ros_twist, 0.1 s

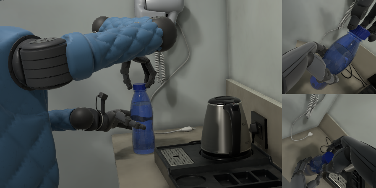R 567 -80 235, 0 0 -100, 86 -52 0, 43, tips 17 21 124, 27 80 125, 6 82 125, -15 71 121. L 566 -83 101, 63 -68 -38, -73 -68 0, 72, tips 17 -3 124, 28 -92 125, 6 -92 125, -16 -88 121. Camera -580 -1041 483, 76 63 -19, 63 -78 -7

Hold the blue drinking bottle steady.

right_twist: {linear: {x: 0.000, y: 0.000, z: 0.000}, angular: {x: 0.00, y: 0.00, z: 0.00}}
right_gripper: {position: 0.039}
right_thumb: {thumb_x: 0.000, thumb_y: 0.011, thumb_z: 0.000}
right_index: {index_x: 0.000, index_y: 0.000, index_z: 0.000}
right_middle: {middle_x: 0.000, middle_y: 0.000, middle_z: 0.000}
right_ring: {ring_x: 0.001, ring_y: -0.015, ring_z: 0.000}
left_twist: {linear: {x: 0.000, y: 0.000, z: 0.000}, angular: {x: 0.00, y: 0.00, z: 0.00}}
left_gripper: {position: 0.054}
left_thumb: {thumb_x: 0.010, thumb_y: -0.136, thumb_z: -0.029}
left_index: {index_x: -0.005, index_y: 0.075, index_z: -0.009}
left_middle: {middle_x: 0.000, middle_y: 0.042, middle_z: -0.005}
left_ring: {ring_x: 0.001, ring_y: 0.021, ring_z: 0.000}
